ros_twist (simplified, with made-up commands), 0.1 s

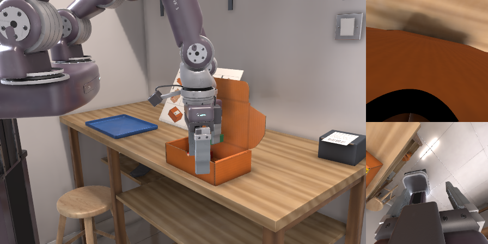R 389 -242 163, -1 0 -100, -1 -100 0, 94. L 464 97 100, -2 1 -100, 55 -84 -1, 77. Base. Camera 292 -905 428, 10 96 -26, 99 -11 -3

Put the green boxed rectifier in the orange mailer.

right_twist: {linear: {x: 0.000, y: 0.000, z: 0.000}, angular: {x: 0.00, y: 0.00, z: 0.00}}
right_gripper: {position: 0.094}
left_twist: {linear: {x: 0.076, y: -0.106, z: 0.000}, angular: {x: 0.00, y: 0.00, z: 0.00}}
left_gripper: {position: 0.067}
cmd_vel: {linear: {x: 0.000, y: 0.000}, angular: {z: 0.00}}
